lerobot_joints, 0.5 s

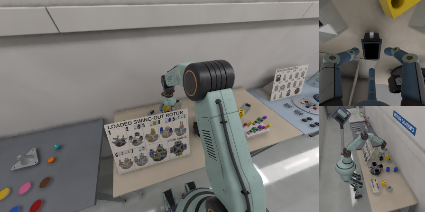R joints 1 36 84 -2 62 109, 507 -15 86, -19 -3 -98, -31 -95 9, 68, tips 0 -42 147, 36 21 146, -36 21 147. Torso joints 255. Base. Camera 50 188 683, 66 -18 -73, -27 -96 0
{"j1.pos": 0.6, "j2.pos": 35.9, "j3.pos": 83.7, "j4.pos": -2.3, "j5.pos": 62.3, "j6.pos": 109.0, "grip.pos": 48, "thumb_x.pos": 0.0, "thumb_y.pos": -42.0, "thumb_z.pos": 146.7, "index_x.pos": 36.1, "index_y.pos": 20.7, "index_z.pos": 146.4, "middle_x.pos": -36.0, "middle_y.pos": 20.8, "middle_z.pos": 146.6, "t1.pos": 254.8, "forward.pos": 0.0, "left.pos": 0.0, "turn_left.pos": 0.0}

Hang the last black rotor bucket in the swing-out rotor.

{"j1.pos": 0.4, "j2.pos": 38.8, "j3.pos": 83.9, "j4.pos": -2.8, "j5.pos": 59.3, "j6.pos": 109.6, "grip.pos": 40, "thumb_x.pos": 0.0, "thumb_y.pos": -35.0, "thumb_z.pos": 146.7, "index_x.pos": 30.8, "index_y.pos": 18.1, "index_z.pos": 146.4, "middle_x.pos": -30.2, "middle_y.pos": 17.8, "middle_z.pos": 146.7, "t1.pos": 254.8, "forward.pos": 0.0, "left.pos": 0.0, "turn_left.pos": 0.0}
